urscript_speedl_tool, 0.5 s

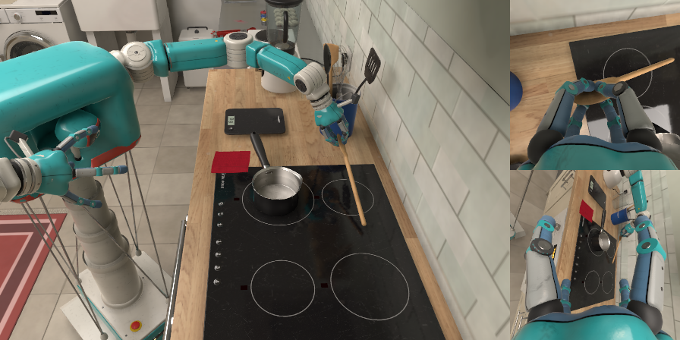R -315 481 576, 46 49 74, 89 -25 -39, 126, tips 0 -73 123, 72 0 123, 0 72 123, -72 0 123. L 252 686 937, 49 85 -21, 47 -46 -75, 4, tips 0 7 122, 9 0 122, 0 -9 122, -9 0 123. Camera 801, -1 65 76, 100 1 0

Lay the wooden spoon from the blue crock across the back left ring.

speedl(in_tool([0.000, 0.000, 0.000, 0.00, 0.00, 0.00]), a=5) # right
rq_move(0) # right
set_thumb([0.000, 0.000, 0.000]) # right
set_index([0.000, 0.000, 0.000]) # right
set_middle([0.000, 0.000, 0.000]) # right
set_ring([0.000, 0.000, 0.000]) # right
speedl(in_tool([-0.057, -0.062, 0.123, -0.26, -0.21, -0.39]), a=5) # left
rq_move(255) # left
set_thumb([0.000, 0.000, 0.000]) # left
set_index([0.000, 0.000, 0.000]) # left
set_middle([0.000, 0.000, 0.000]) # left
set_ring([0.000, 0.000, 0.000]) # left
